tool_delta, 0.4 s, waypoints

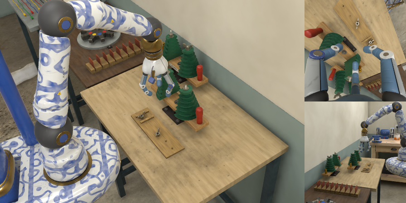R -63 856 1018, 1 100 1, -80 0 60, 56, tips 0 -43 147, 27 16 147, -29 17 147. Base. Camera 1040, -7 67 74, 100 10 0

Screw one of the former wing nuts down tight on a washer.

R518493535500501488480t500513498i490494497m511494497 B500500500
